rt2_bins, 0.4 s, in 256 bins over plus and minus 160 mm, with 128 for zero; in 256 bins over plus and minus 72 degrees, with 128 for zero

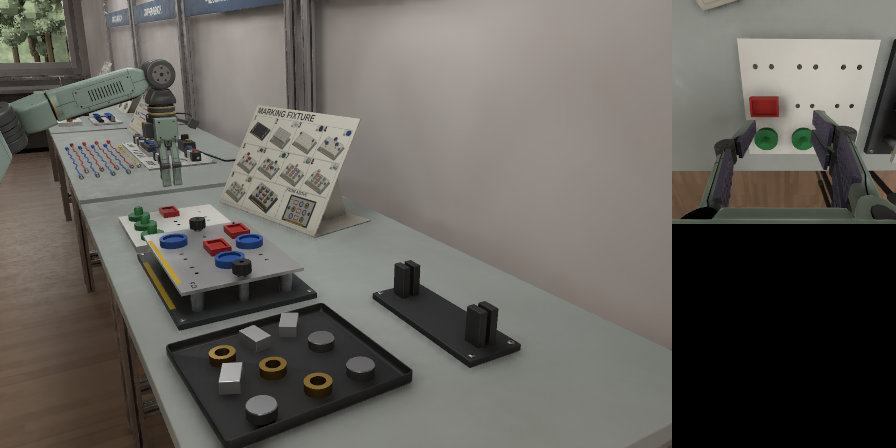R 709 307 985, 0 -1 -100, -18 -98 1, 70. Base. Camera 179 -1015 1305, 59 74 -31, 78 -63 0

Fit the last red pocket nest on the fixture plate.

0 133 154 101 128 128 128 106 128 128 128
